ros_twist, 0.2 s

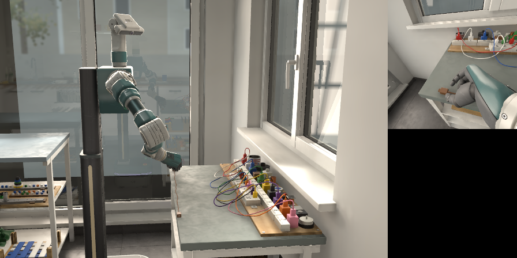R 313 -6 831, 8 66 -75, 100 -7 4, 11, tips 15 28 125, 15 65 126, 7 44 74, -10 40 66, -21 39 60. Base. Camera 183 -1980 1434, 11 97 -20, 99 -12 1

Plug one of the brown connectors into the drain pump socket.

twist: {linear: {x: 0.004, y: 0.045, z: -0.065}, angular: {x: 0.00, y: 0.00, z: 0.00}}
gripper: {position: 0.011}
thumb: {thumb_x: 0.000, thumb_y: 0.000, thumb_z: 0.000}
index: {index_x: 0.000, index_y: 0.000, index_z: 0.000}
middle: {middle_x: 0.000, middle_y: 0.000, middle_z: 0.000}
ring: {ring_x: 0.000, ring_y: 0.000, ring_z: 0.000}
little: {little_x: 0.000, little_y: 0.000, little_z: 0.000}
cmd_vel: {linear: {x: 0.000, y: 0.000}, angular: {z: 0.00}}
